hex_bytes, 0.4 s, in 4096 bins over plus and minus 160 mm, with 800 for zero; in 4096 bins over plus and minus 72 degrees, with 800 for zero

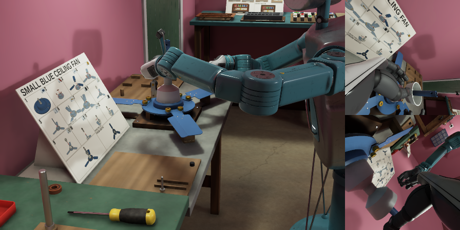R 41 406 1556, -97 -20 15, -15 -2 -99, 96, tips 15 -12 123, 24 106 124, 6 106 125. L -51 361 1424, 23 0 97, 80 -57 -19, 17, tips 15 -31 124, 24 -63 125, 6 -63 126. Base. Camera 616, -1 36 93, 100 2 0

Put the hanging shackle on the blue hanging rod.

7DE7F87D4800800800000800800800800800800800800800800800800800800800D49800800800800800800800800800800800800
